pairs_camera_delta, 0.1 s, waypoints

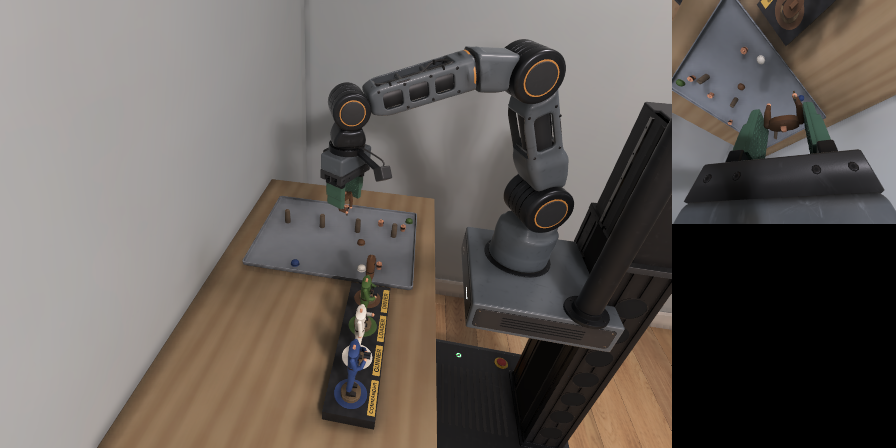R 18 -60 855, -3 81 58, -63 43 -64, 45. Base. Camera 683, 3 -81 -58

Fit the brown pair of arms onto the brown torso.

position x=+30 y=+34 z=-35 rotation rx=+0.4 ry=-11.0 rz=-7.8 grip=-9 | base forward=+0 left=+0 turn_left=+0.0
